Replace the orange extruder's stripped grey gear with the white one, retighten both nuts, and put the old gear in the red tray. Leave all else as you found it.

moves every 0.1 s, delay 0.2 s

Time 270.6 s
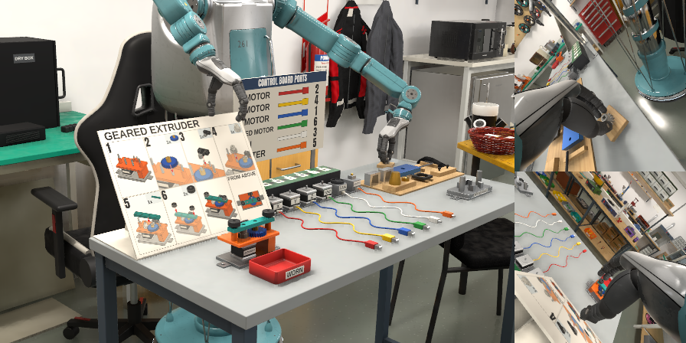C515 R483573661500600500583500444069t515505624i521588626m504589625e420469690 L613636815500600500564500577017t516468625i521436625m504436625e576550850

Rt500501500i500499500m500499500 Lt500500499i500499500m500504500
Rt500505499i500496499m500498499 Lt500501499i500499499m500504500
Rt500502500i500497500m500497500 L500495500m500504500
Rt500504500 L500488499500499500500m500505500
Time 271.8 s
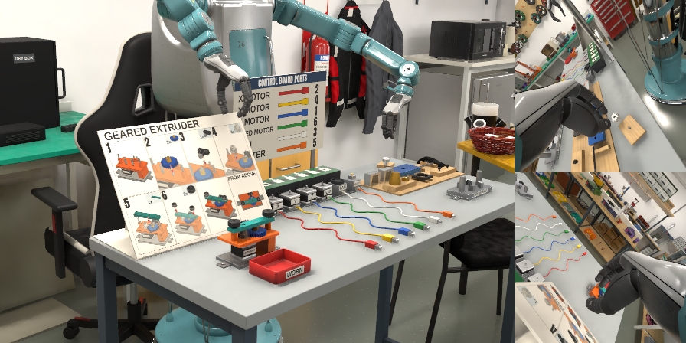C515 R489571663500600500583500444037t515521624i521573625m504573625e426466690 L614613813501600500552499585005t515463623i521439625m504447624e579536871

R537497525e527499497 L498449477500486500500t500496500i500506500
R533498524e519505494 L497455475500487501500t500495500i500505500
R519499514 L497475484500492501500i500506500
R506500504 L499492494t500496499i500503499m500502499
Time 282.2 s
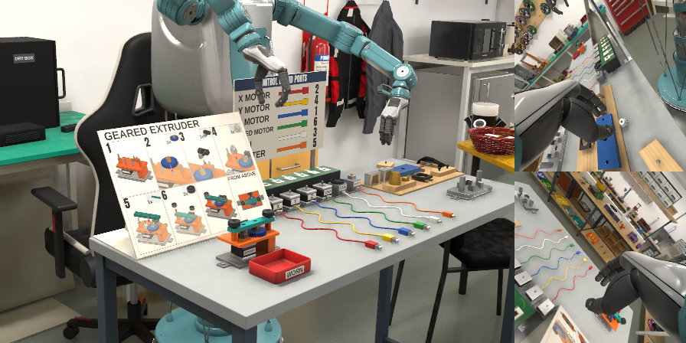C515 R510567676500600500583500444038t515520624i521573625m504574625e443464689 L608619795500600500546500589029t515476624i522431626m504432625e580541862

L500514499
L500506500500501499500
hold
hold
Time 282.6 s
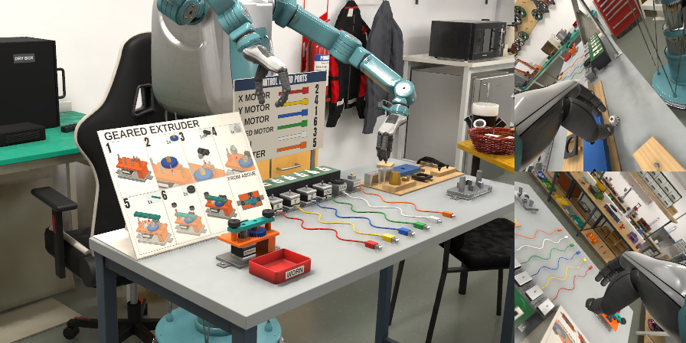C515 R510567676500600500583500444038t515520624i521573625m504574625e443464689 L607630794499600500552501585028t515475624i521432626m504432625e577548853

hold
hold
L499504496
L497509493500501500500
L496515493
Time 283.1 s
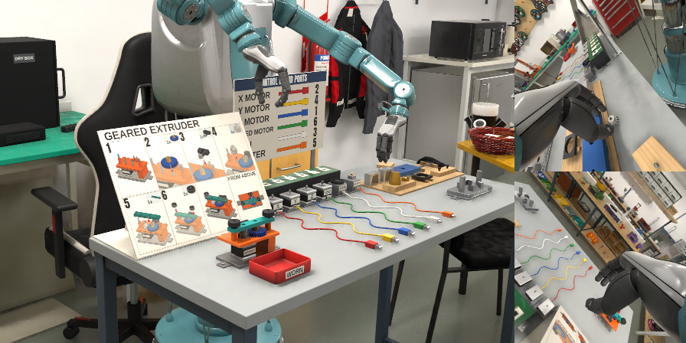C515 R510567676500600500583500444038t515520624i521573625m504574625e443464689 L607631794500600500553500585028t515475624i521432626m504432625e577548853

L497518496
L499517498
L500512499
L500507500
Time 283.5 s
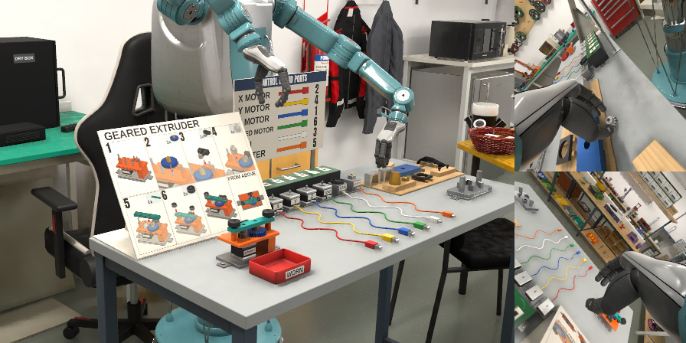C515 R510567676500600500583500444038t515520624i521573625m504574625e443464689 L606636792500600500553500584028t515475624i521432626m504432625e576551848

hold
hold
hold
Lt500496500i500506500m500505500
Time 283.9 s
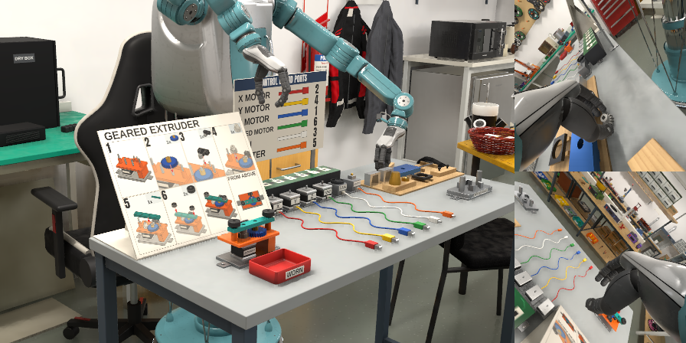C515 R510567676500600500583500444038t515520624i521573625m504574625e443464689 L606640791500600500553500584028t515475624i521432626m504432625e574553844

hold
Li500506500m500505500
Lt500497501i500506500m500505500
Lt500497501i500506500m500505500
Lt500496500i500507500m500505500
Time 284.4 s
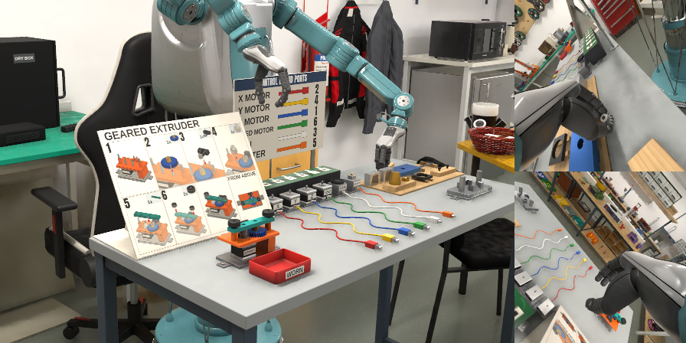C515 R510567676500600500583500444038t515520624i521573625m504574625e443464689 L606640791500600500553500585018t516471624i521438626m504437625e574553844

Lt500499500i500502500m500506500
Li500501499m500506500
Lm500506500
Lt500495499i500505499m500500499
